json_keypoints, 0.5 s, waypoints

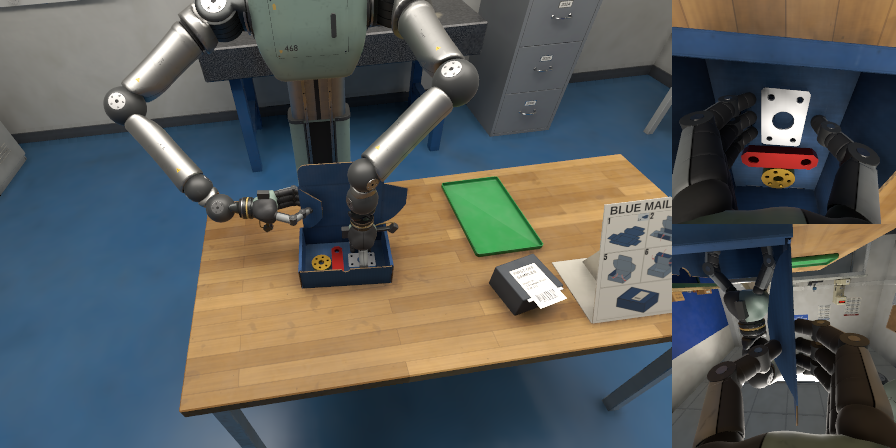R 441 -46 164, 2 100 -8, -100 2 -1, 12, tips 0 -11 139, 23 19 144, 0 18 144, -23 19 144. L 517 92 20, -1 0 -100, 100 -2 -1, 63, tips 0 41 145, 23 -39 146, 0 -40 146, -23 -39 147. Base. Camera 1183 12 869, -69 1 -72, 7 100 -4
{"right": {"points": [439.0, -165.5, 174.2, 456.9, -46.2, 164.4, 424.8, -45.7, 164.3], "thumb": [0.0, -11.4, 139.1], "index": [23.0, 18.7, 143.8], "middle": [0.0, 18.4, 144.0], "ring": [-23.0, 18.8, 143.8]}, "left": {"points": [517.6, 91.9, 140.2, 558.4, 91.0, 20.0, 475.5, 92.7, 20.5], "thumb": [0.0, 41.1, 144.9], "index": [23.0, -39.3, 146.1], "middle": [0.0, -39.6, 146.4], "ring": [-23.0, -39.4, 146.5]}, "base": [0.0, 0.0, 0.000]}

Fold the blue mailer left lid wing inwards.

{"right": {"points": [431.3, -152.5, 174.7, 443.1, -33.1, 164.8, 423.1, -32.8, 164.7], "thumb": [0.0, 2.8, 135.5], "index": [23.0, 5.2, 141.4], "middle": [0.0, 4.6, 141.3], "ring": [-23.0, 5.0, 141.5]}, "left": {"points": [514.8, 91.5, 132.7, 556.8, 91.3, 13.1, 474.9, 92.8, 12.4], "thumb": [0.0, 40.8, 145.1], "index": [23.0, -39.5, 147.4], "middle": [0.0, -39.3, 146.5], "ring": [-23.0, -40.3, 147.5]}, "base": [-0.1, -0.1, 0.000]}
